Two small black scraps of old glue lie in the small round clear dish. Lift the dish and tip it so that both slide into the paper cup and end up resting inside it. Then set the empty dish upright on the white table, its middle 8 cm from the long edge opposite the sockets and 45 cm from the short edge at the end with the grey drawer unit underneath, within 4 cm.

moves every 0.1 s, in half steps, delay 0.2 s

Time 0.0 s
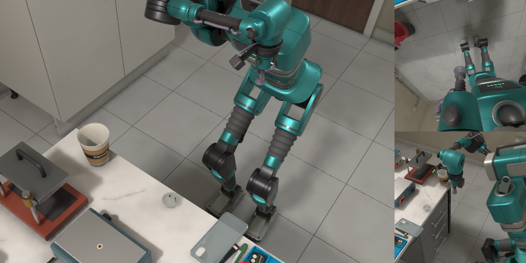C548 R541678456500600500420500559040e483648492

hold
R494504497500506500500
R487510493500514500500
R474524483500528500500
R459538473500544500500
R447546468500554500500
R442550465500558500500
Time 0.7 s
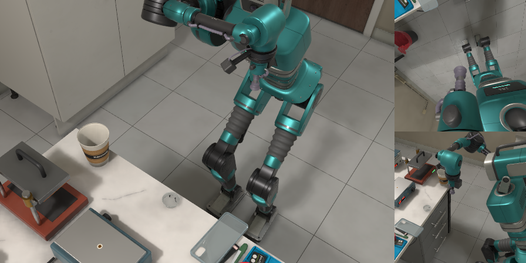C548 R537681453500600500430500572040e481649492

R442552465500560500500
R443554464500562500500e475520506
R443556464500562500500e477518506
R442558465499562501500
R443560466499560501500
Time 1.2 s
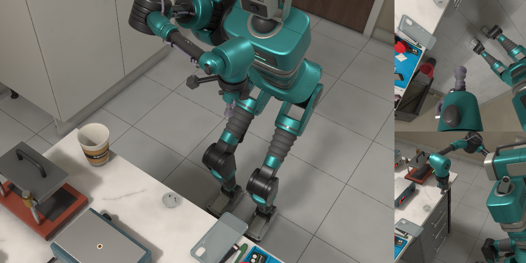C548 R521696444500600501480499598040e473655493

R445560465500560500500
R445564465500560500500
R446566466499560501500
R447568468499560501500
R449570469500560500500
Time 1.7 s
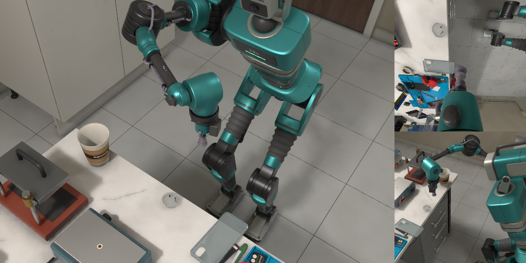C548 R506713434500600501538499593040e468663493

R450574471500558500500
R453578471499556501500
R459574473499550501500
R467568479499542501500e507532487
R476554485497532500500
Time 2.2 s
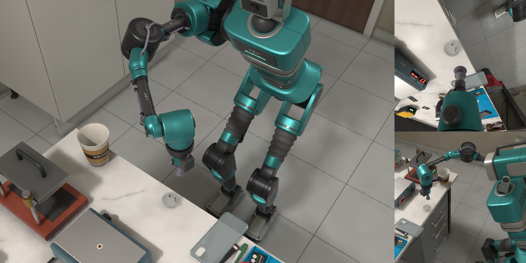C548 R492734426500600501581500559040e467675490

R486534492499520499500
R493518496500510500500
hold
hold
hold
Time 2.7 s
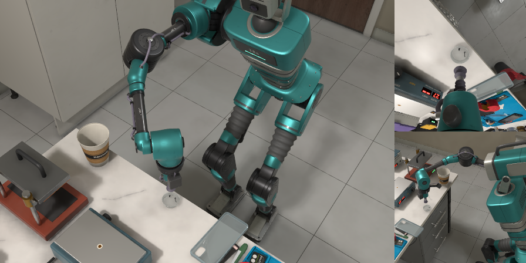C548 R487744423500600500592500539040e468681488

hold
R499510501
R497522503
R497540503
R497552503
R499550501
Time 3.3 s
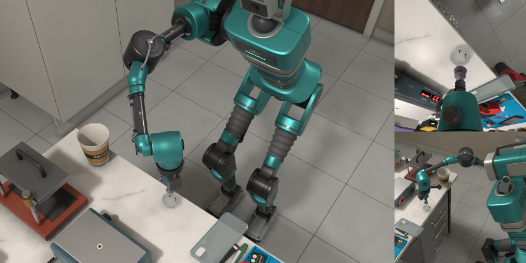C548 R487747423500600500592500540040e468683488

R499540499
R499530496
R497520494
R496516496
R497512497
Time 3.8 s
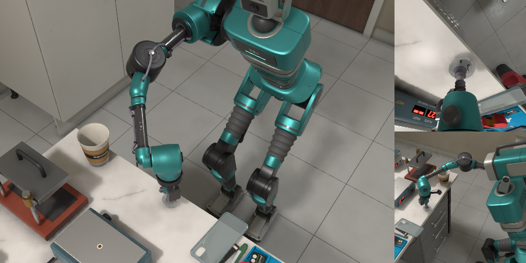C548 R486759423500600500592500540040e469690487

R499510499
R500506500
hold
R500502500
R500502500500500500460
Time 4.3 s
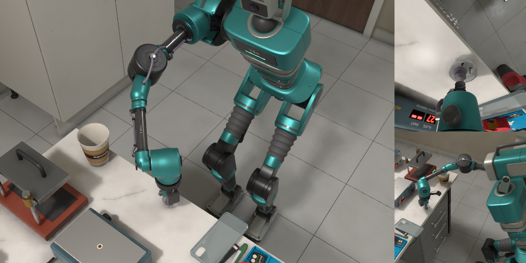C548 R486761423500600500592500540040e470692487

hold
hold
hold
hold
hold
hold
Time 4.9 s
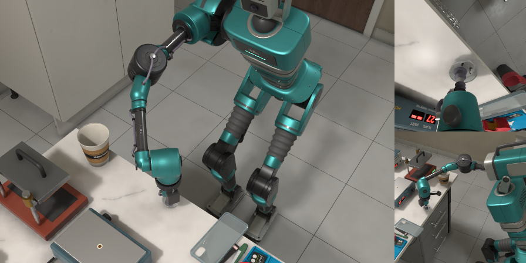C548 R486761423500600500592500540000e470692487

hold
R500494500
R499484501500498500500
R494462503500488500500
R489442506500476500500
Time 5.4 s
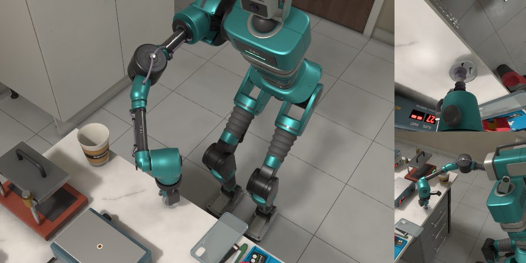C548 R486761423500600500592500540000e470692487

R477428514499458499500
R468424521499444496500
R459428527497436494500
R454434530496434496500
R446440534491436494500
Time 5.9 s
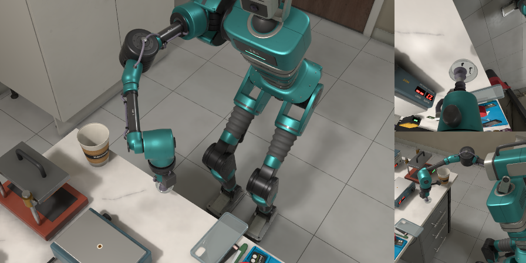C548 R481745426501600498576500566000e463683492

R442446539487438493500
R434452544483440492500
R428456547480442489500e451496581
R423464550473448485500
R418472551467456479500
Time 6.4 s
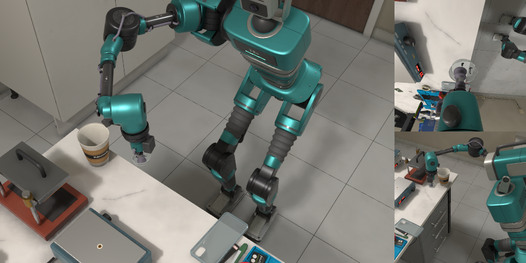C548 R466729436510599490525507596000e450678509

R416480554460466475500
R417488553457474472500
R427494549462482471500
R438498540466488472500
R456500527474492480500
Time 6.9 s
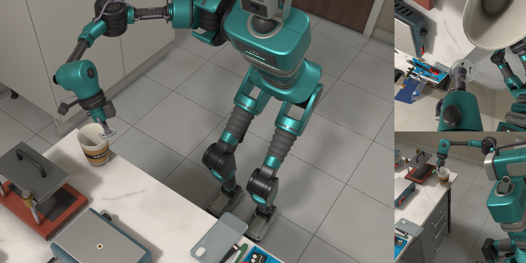C548 R444721450536587466494539592000e440686535

R475502517484496487500
R487502507
hold
hold
hold
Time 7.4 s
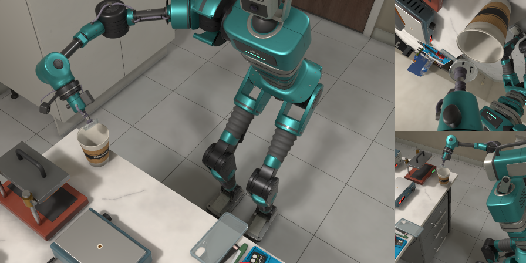C548 R433721457552571452496558582000e439693543

hold
R503500500494500494500
R504500499487498487500
R501500499483498480500
R501498499477496475500e501522504
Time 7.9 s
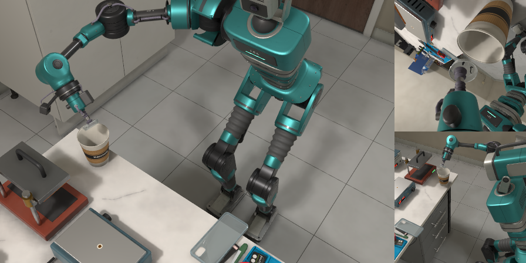C548 R433721457554568450498560580000e439694543

R501498499474496472500
R500498500476498470500
R500498500476496470500
R500498500476496470500
R499494501476496470500
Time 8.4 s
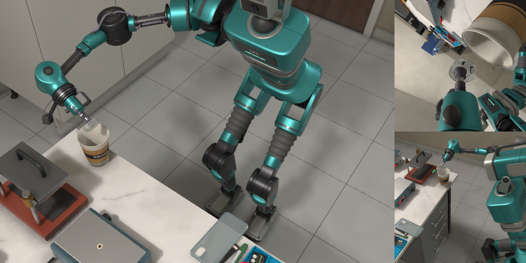C548 R433721457570540441513575565000e440701544

R497492503476496470500
R496492504476496470500
R496490504476496470500
R496488504479496470500
R496488504479496470500
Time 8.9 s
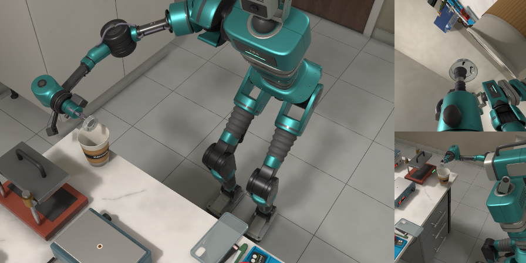C548 R433719458579504438533582547000e442710541

R493486504477498469500
R492484506477498469500
R492484506479496470500e511516480
R493484504481496473500
R494488503486498480500
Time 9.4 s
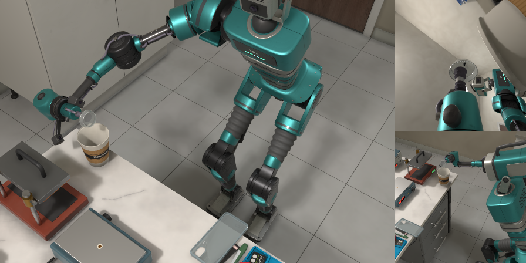C548 R431715459576469443555578531000e446718536

R497492503490498487500
hold
hold
R500500500500500500500
hold
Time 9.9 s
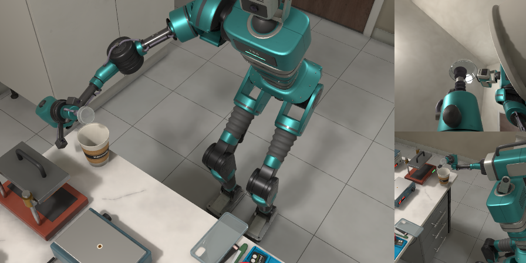C548 R430712460572453449565572525000e447720532

R501502499501500501500
R503502497506498506500
R506500494511494511500
R514500489519490521500
R521504481526486531500
R524506479529484537500
R530510476529482539500
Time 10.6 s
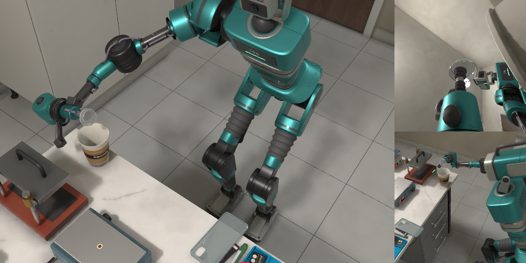C548 R432713458580468449554576536000e447718531

R534512471530482541500
R538514467529484542500
R542516463526486545500
R545518460524486547500
R549522456522486547500
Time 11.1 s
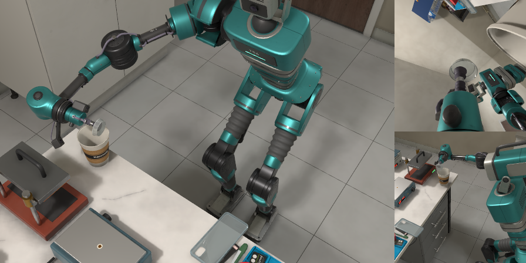C548 R441716450591513460517576563000e445708523

R553524454519488547500e507460467
R556526452516488547500e511456463
R558528450514488548500e518462456
R560532447513490549500e524468453
R562534446510490549500e531470449
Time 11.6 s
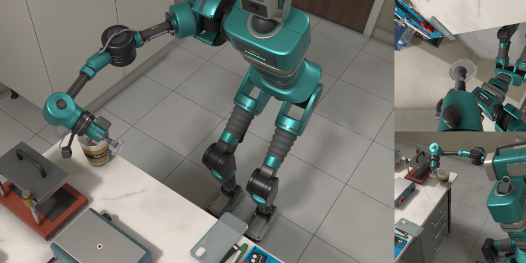C548 R455723437579558478477561576000e447697514

R562536446507488549500e539470443
R565540446506488548500
R565544446506490548500
R560550447506490548500
R556554449506490548500
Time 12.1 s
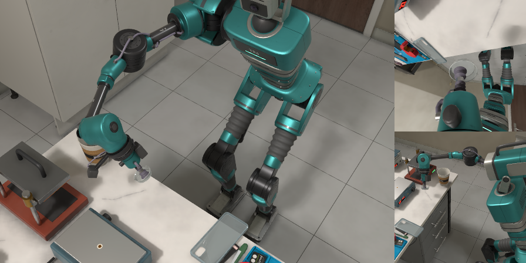C548 R473733423546588491446536576000e457689498

R555564453506492545500
R548576460505494541500
R537582469504494535500
R521568481503496520500
R510550493500498508500
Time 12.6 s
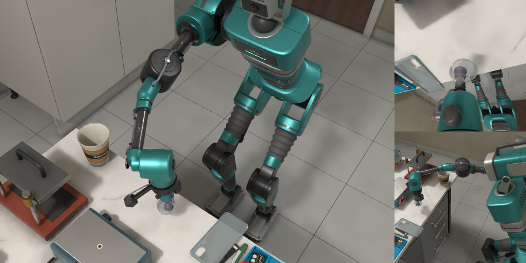C548 R487751410506600499431505572000e479691481

R501532499
R500516500
R500506500
R500504500500500500530
hold
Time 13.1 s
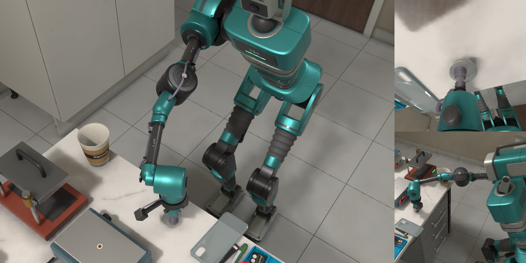C548 R489761408500600500430500571000e490700477

hold
hold
hold
hold
hold
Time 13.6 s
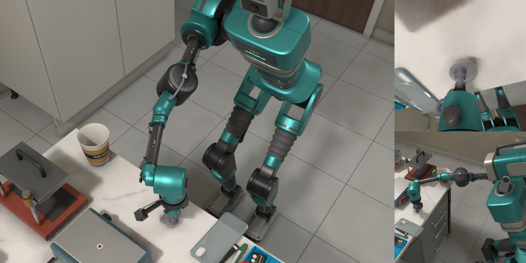C548 R489761408500600500430500571040e490700477

hold
R499490501
R496472501
R493444501
R496422501
R499412501
R500416500501500499500
R500436500
